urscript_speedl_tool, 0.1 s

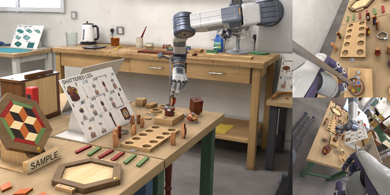R 460 217 2381, 0 100 0, -72 0 -69, 16, tips 17 25 106, 17 69 108, 7 43 74, -10 40 66, -22 39 60. L 135 457 1997, -18 98 5, -10 -7 99, 9, tips 15 -33 124, 24 -53 125, 6 -61 125, -10 -43 56, -22 -42 51. Base. Camera 587, 0 23 97, 100 0 0

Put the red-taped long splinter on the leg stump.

speedl(in_tool([0.000, 0.000, 0.000, 0.00, 0.00, 0.00]), a=5) # right
rq_move(211) # right
set_thumb([0.000, 0.000, 0.000]) # right
set_index([0.000, 0.000, 0.000]) # right
set_middle([0.000, 0.000, 0.000]) # right
set_ring([0.000, 0.000, 0.000]) # right
set_little([0.000, 0.000, 0.000]) # right
speedl(in_tool([-0.001, 0.000, 0.005, 0.00, 0.00, 0.00]), a=5) # left
rq_move(255) # left
set_thumb([-0.003, 0.039, 0.010]) # left
set_index([0.006, -0.011, 0.003]) # left
set_middle([0.000, -0.021, 0.010]) # left
set_ring([0.000, 0.000, 0.000]) # left
set_little([0.000, 0.000, 0.000]) # left
set_base([0.000, 0.000, 0.00])
